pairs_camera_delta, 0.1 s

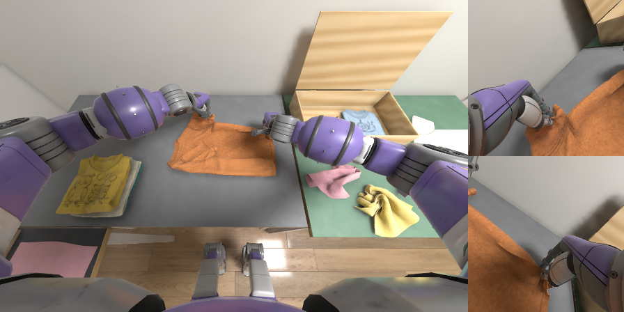R 135 -102 657, 1 37 93, 7 -93 37, 0, tips 17 45 122, 23 57 126, 4 52 124, -12 49 122. L -115 -170 647, 3 37 93, -28 89 -35, 0, tips 15 -39 126, 22 -51 126, 3 -49 125, -12 -47 122. Base. Head 0 62. Camera 571, 0 -47 -88

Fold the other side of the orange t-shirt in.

R: position x=-1 y=+5 z=-7 rotation rx=+2.0 ry=+0.0 rz=+0.0 thumb thumb_x=+2 thumb_y=+25 thumb_z=-13 index index_x=-4 index_y=-20 index_z=-9 middle middle_x=+1 middle_y=-7 middle_z=-4 ring ring_x=+0 ring_y=+0 ring_z=+0 | L: position x=-2 y=+18 z=-22 rotation rx=+2.0 ry=-1.9 rz=-4.7 thumb thumb_x=+5 thumb_y=-37 thumb_z=-19 index index_x=-3 index_y=+22 index_z=-10 middle middle_x=+2 middle_y=+8 middle_z=-5 ring ring_x=+0 ring_y=+0 ring_z=+0 | base forward=+0 left=+0 turn_left=+0.0
